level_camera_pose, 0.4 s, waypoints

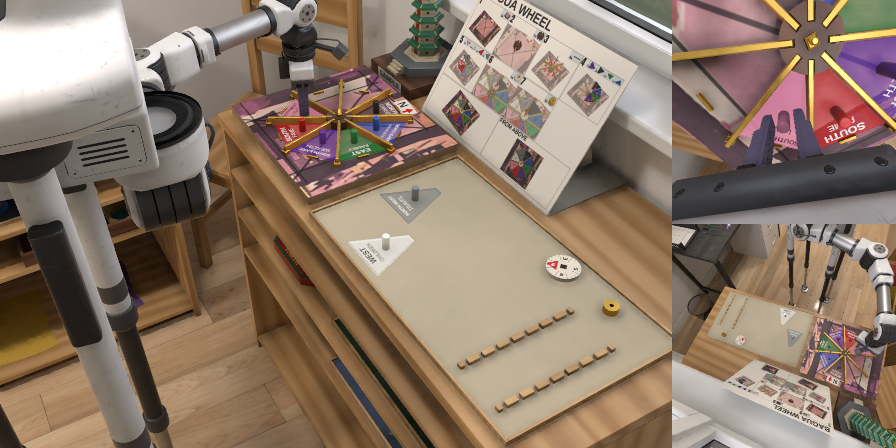R -106 893 1435, 0 100 0, 9 0 -100, 24. Base. Camera 939, -3 65 76, 100 4 0
R473723609500600500509500400024 B500500500

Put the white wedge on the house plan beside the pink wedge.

R477715601500600500511500401028
